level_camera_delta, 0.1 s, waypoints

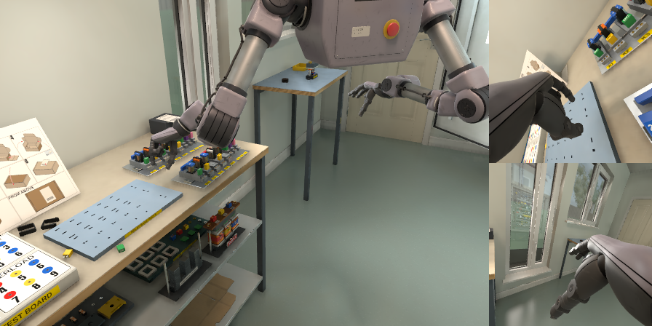R 440 443 1428, -49 81 32, -9 -42 90, 96, tips 15 -12 123, 26 105 124, 5 106 125, -16 106 122, -40 102 103. L -310 550 1143, -23 91 -36, 95 12 -29, 28, tips 15 -16 125, 23 -76 126, 5 -43 74, -11 -40 66, -27 -38 59. Base. Camera 655, -1 44 90, 100 3 0

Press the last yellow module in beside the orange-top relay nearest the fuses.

R498501498500500500500i500500500r500500500 L498499498500500500501t500500500i500500500m500500500r500500499l500500499 B487530517
